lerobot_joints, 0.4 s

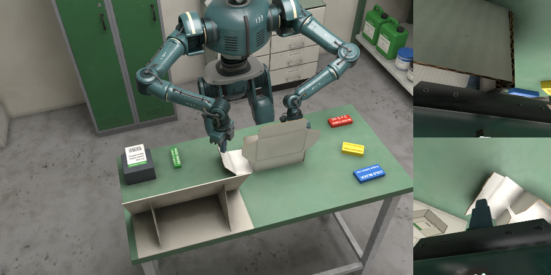R joints 84 47 -96 100 84 -80 11, 465 -210 917, 1 1 -100, -69 73 0, 0. L joints 73 32 -105 104 31 -66 91, 507 103 842, 58 -3 -82, 2 100 -1, 9. Torso joints 426. Base. Camera 1575 -506 2122, -70 15 -70, 26 96 -6
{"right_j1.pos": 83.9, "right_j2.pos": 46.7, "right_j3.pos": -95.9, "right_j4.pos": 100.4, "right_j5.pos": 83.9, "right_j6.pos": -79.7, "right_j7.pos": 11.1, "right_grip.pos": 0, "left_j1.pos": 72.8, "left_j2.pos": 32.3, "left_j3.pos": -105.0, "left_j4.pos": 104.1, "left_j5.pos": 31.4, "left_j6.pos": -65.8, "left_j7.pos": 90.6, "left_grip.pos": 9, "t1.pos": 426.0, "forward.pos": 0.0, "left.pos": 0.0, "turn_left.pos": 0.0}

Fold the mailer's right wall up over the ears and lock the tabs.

{"right_j1.pos": 83.0, "right_j2.pos": 49.6, "right_j3.pos": -95.3, "right_j4.pos": 99.1, "right_j5.pos": 85.8, "right_j6.pos": -78.5, "right_j7.pos": 21.3, "right_grip.pos": 0, "left_j1.pos": 71.2, "left_j2.pos": 31.7, "left_j3.pos": -105.7, "left_j4.pos": 102.8, "left_j5.pos": 27.5, "left_j6.pos": -65.4, "left_j7.pos": 92.9, "left_grip.pos": 7, "t1.pos": 425.0, "forward.pos": 0.0, "left.pos": -0.1, "turn_left.pos": 0.0}
